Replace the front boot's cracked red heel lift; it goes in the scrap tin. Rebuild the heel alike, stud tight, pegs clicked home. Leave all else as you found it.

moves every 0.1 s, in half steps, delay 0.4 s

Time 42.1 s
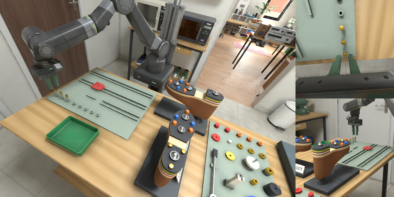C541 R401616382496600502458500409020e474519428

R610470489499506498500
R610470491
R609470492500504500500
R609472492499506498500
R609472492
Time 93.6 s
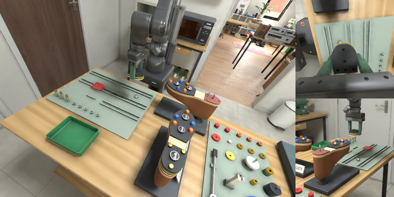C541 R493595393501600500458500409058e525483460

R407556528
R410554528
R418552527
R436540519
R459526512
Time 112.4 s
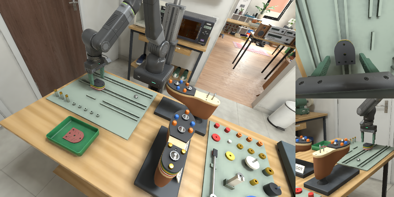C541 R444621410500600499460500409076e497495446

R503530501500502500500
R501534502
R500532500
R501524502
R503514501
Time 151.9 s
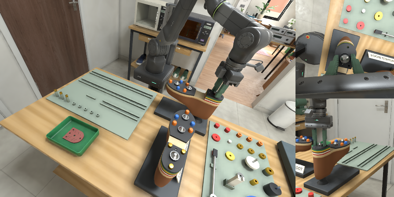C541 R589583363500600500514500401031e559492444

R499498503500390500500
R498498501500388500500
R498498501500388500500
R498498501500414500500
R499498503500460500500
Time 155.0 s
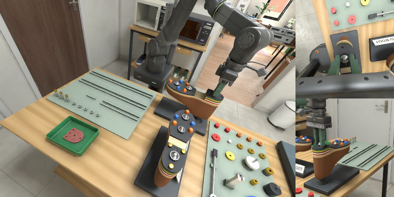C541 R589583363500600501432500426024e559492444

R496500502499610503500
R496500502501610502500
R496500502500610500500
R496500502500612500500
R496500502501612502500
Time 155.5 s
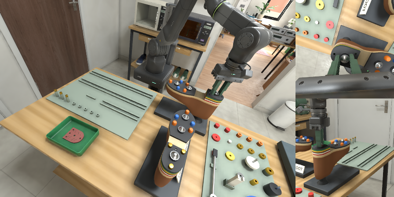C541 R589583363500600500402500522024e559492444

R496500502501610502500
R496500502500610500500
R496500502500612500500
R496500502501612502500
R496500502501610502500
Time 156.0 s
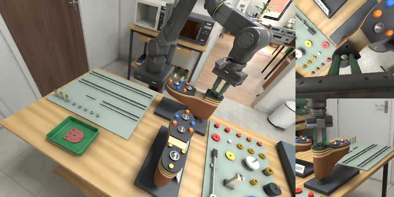C541 R589583363500600500470500595024e559492444

R496500502500586500500
R496500502500542500500
hold
hold
R496500502500498500510
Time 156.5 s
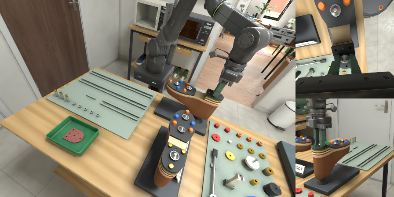C541 R589583363500600500566500575024e559492444

R496500502500498500507
hold
hold
R499500503500492500500
R499498503500454500500
R499498503500412500500
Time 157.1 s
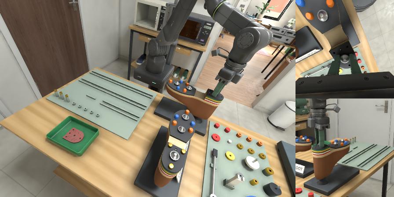C541 R589584363500600500573500568031e559492444

R499498503500392500500
R499498503500390500500
R499498503500390500500
R499498503500390500500
R498498501500388500500
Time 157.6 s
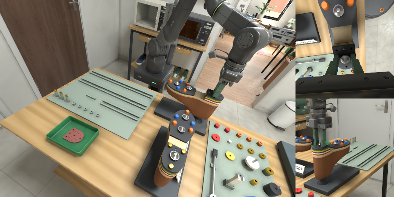C541 R589584363500600500527500596031e559492444

R498498501500388500500
R499498503500390500500
R499498503500390500500
R499498503500390500500
R498498501500390500500
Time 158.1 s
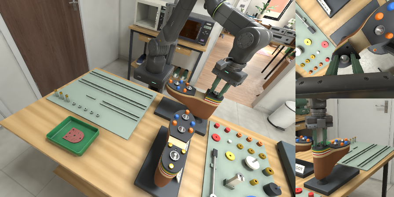C541 R589583363500600500430500571031e559492444

R498498501500388500500
R498498501500388500500
R499498503500390500500
R499500503501390502500
R499498503501390502500
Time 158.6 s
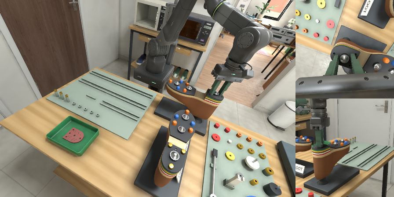C541 R589583363500600500403500475031e559492444

R499498503500390500500
R498498501500388500500
R498498501500388500500
R499498503500390500500
R499498503500390500500
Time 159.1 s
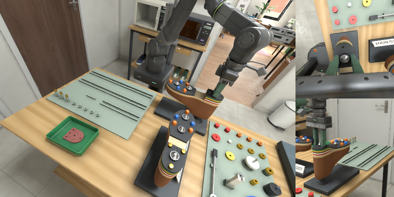C541 R589583363500600500473500404031e559492444

R498498501500390500500
R498498501502390499500
R499498503502390499500
R499498503500388500500
R499498503499388498500
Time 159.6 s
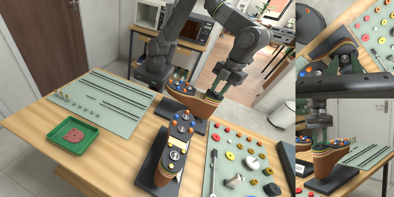C541 R589583363500600500570500428031e559492444

R498498501499398498500
R498498501500436500500
hold
R499500503500496500500
R499500503500500500469
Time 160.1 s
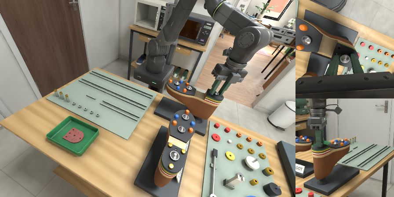C541 R589583363500600500597500522031e559492444

hold
hold
hold
hold
hold
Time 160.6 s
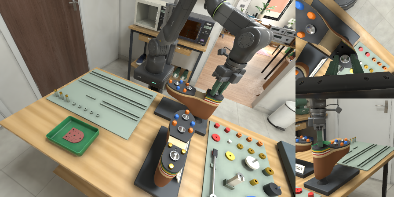C541 R589583363500600500595500532031e559492444

R498498501500508500500
R498498501500544500500
R498498501498584501500
R498498501498602501500
R498498501498604501500
R496498502498604501500
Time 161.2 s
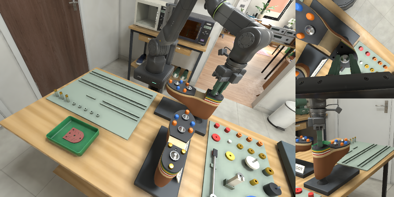C541 R589583363500600500598500519022e559492444

R496498502498604501500
R496498502498604501500
R496498502500606500500
R496500502500606500500
R496500502498604501500
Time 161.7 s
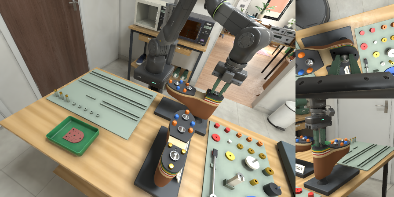C541 R589583363500600500571500429022e559492444

R496500502498604501500
R496500502500606500500
R496500502500606500500
R496500502500604500500
R496500502500604500500
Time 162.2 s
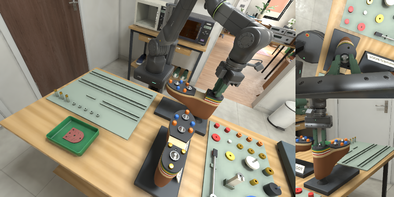C541 R589583363500600500480500402022e559492444

R496500502500606500500
R497500503500606500500
R497500503500598500500
R497500503501560502500
R497500503501522502500
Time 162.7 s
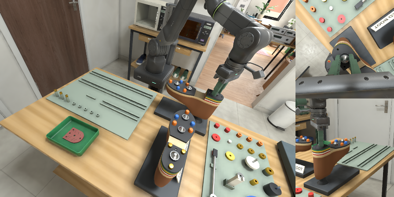C541 R589583363500600500407500464022e559492444

hold
hold
R497500503500546500500
R497500503500590500500
R497500503500606500500
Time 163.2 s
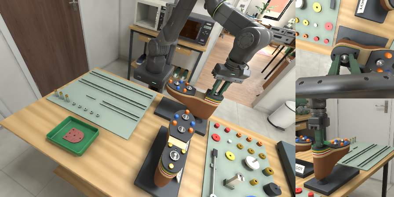C541 R589583363500600500400500510022e559492444

R497500503500606500500
R496500502500608500500
R496500502501610502500
R499500503501610502500
R499500503500602500500
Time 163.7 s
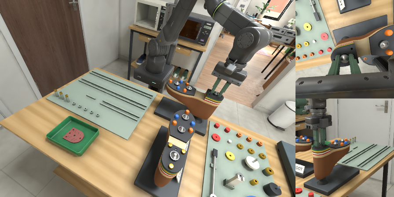C541 R589583363500600500431500572023e559492444

R499500503498564501500
R499500503500524500500
R499500503500508500500
hold
hold
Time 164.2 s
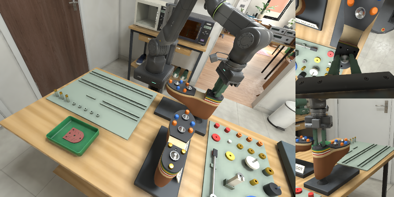C541 R589583363500600500509500600023e559492444

R499500503500504500511
hold
hold
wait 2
R498498501
hold
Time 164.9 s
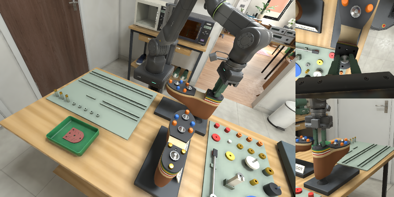C541 R589584363500600500512500599031e559492444

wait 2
R499488503
R499476503
R498462501
R495456503
R476462505
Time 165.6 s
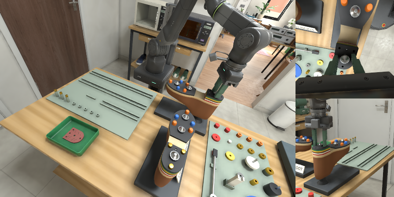C541 R589583363499600500513500599034e559492444

R457472507500498500486
R446486507500492500500
R443494506500486500500
R443502506500476500500
R440504508500468500500
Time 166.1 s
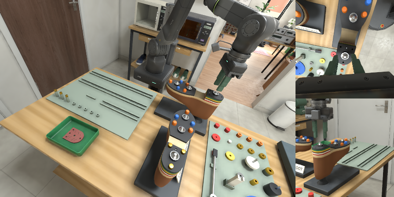C541 R584574363500600500513500599034e555490448

R427508509500464500500
R416510510500462500500
R406512510500464500500
R398516512500464500500
R394518514500466500500
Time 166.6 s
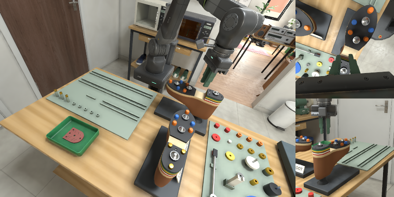C541 R567574365500600500488500599020e548487451

R392518515501468502500
R394518514501470502500
R399518511500472500500
R412518510498470501500
R423516509498466501500
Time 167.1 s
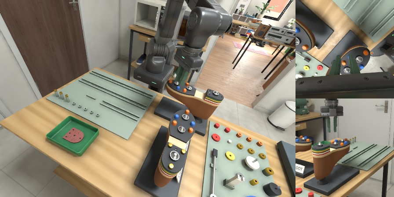C541 R540579368500600500457500590020e539485453

R424516511501464502500
R419518511501464502500
R412520510500464500500
R404522511500464500500
R399524511499464503500
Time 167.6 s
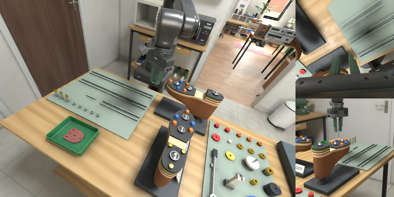C541 R516584370500600500432500573020e532485452

R399524511499462503500
R399524511500462500500
R398524512500464500500
R398524512501464502500
R400524513501462502500
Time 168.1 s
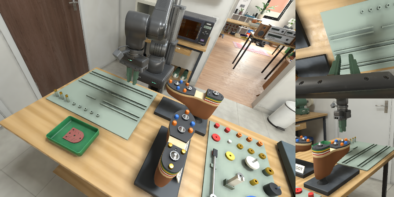C541 R490591373500600500411500545020e523488447

R400524513500462500500
R398524514498462501500
R398524512499464503500
R399524511501464502500
R401524510500462500500
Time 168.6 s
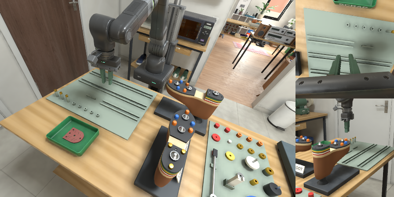C541 R462598375501600500401501512020e510493440

R399524511500462500500
R404524511499464503500
R410522511499464503500
R425518510500464500500
R442516507500464500500
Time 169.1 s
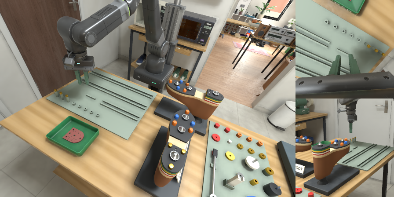C541 R433605378501600500403501476020e493503434

R456512505499464503500
R460510505499468503500
R454516506500480500500
R444522508
R446532507
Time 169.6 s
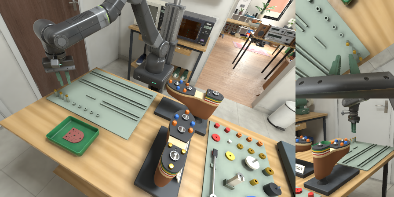C541 R414610380500600500416500445020e481511431

R454536506
R475528503
R494512501
R503500501
hold
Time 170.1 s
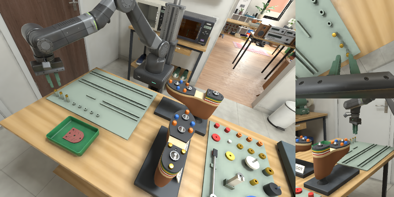C541 R400617382501600500422501438020e471522428

hold
hold
hold
R504498500
R506498499
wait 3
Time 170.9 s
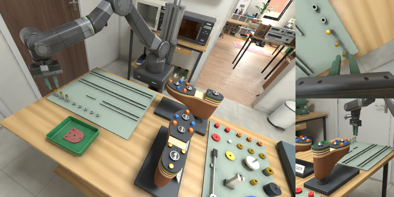C541 R399619382500600500422500438020e470523428

R502508504
R502516504
R501520502
R501518502
R501510502
R503502501
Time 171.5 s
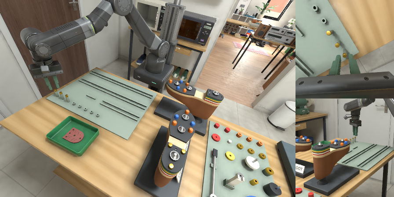C541 R399621382500600500422500438020e470523428

hold
R503496501500500500480
hold
hold
hold
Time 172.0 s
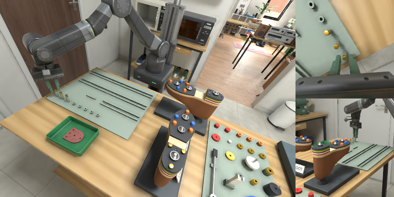C541 R399624382500600500422500438020e469524427

hold
hold
hold
hold
R503476501
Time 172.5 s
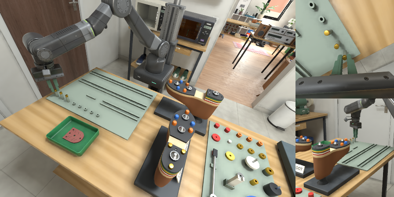C541 R399624382500600500422500438010e469524427

R503452501
R503434501
R507430501
R526434499
R551444496
R579452494500496500500
R599458494500492500500
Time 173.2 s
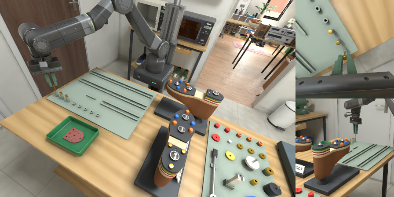C541 R399612382500600500422500438010e472519430

R608464494500490500500
R608468494500490500500
R608470494500492500500
R608470494500492500500
R608470494502492499500
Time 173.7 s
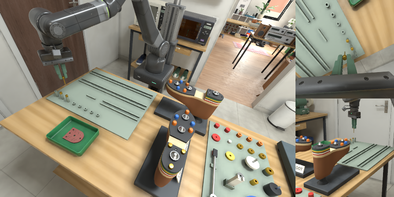C541 R421599381500600500425500434010e488505435

R608470494502492499500
R608470494499492498500
R608470494499492498500
R608470494500492500500
R607472493500492500500
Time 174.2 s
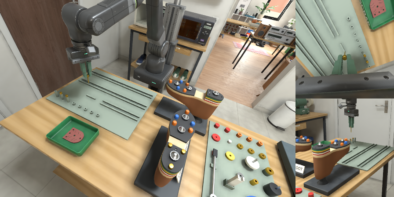C541 R450591379499600501430500428010e506494442

R607472493499492498500
R608472494499492498500
R608470494499492498500
R606470495502494499500
R606470495502492499500
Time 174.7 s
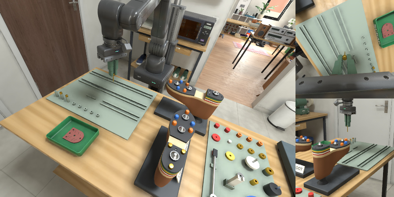C541 R479584376499600500436500423010e520487450

R608472494499492498500
R608474494499492498500
R608478494499490498500
R608482494499490498500
R608482494500492500500
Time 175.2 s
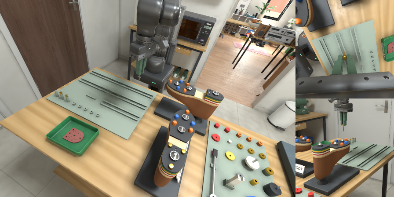C541 R509576375499600500442500419010e531484458

R608486494500494500500
R609490494499494498500
R609494494501494497500
R609496494501494497500
R609498494499492498500
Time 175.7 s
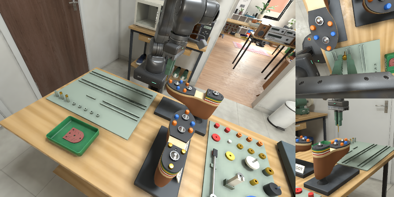C541 R539571373499600500448499415010e538483460

R608498494499492498500
R603498494500492500500
R596498493500492500500
R573500497
R547500501499498498500
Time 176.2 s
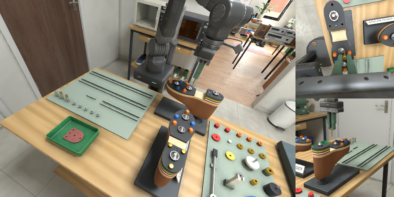C541 R569570371500600500454500411010e547485457

R522498501499498498500
hold
hold
hold
hold
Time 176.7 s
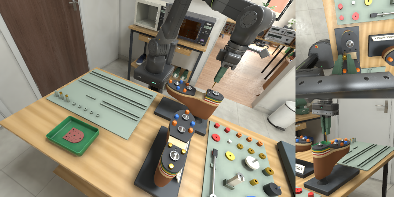C541 R587570369500600500458500409010e554488453

R496498502
R494498501
R495500503
R496500502
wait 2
R495512504
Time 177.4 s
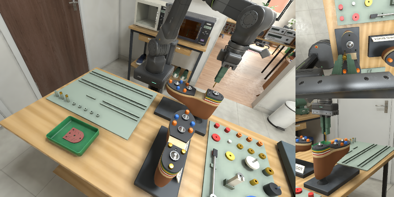C541 R586570369500600500458500409010e554487453

R492524506
R493524503
R496518502
R499510503
R499502503
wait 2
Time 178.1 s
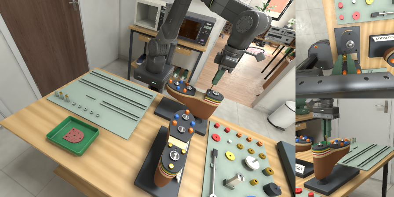C541 R585575370500600500458500409010e554488452

R498510501
R498520501
R499526503
R499528503
R498532501
R496534502
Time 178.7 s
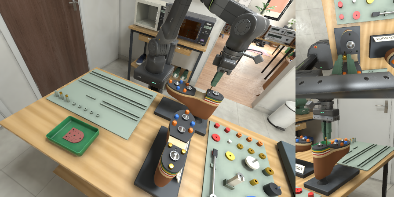C541 R585578370500600500458500409010e555488452

R498540501
R496530502
R496518502
R496510502
R496502502
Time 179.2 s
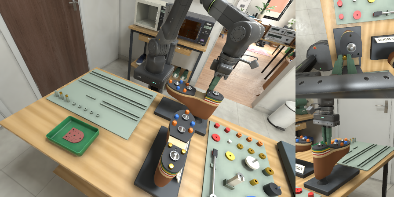C541 R585583370500600499458500409010e556489450

R497496503
hold
hold
R496496502500500500510
hold
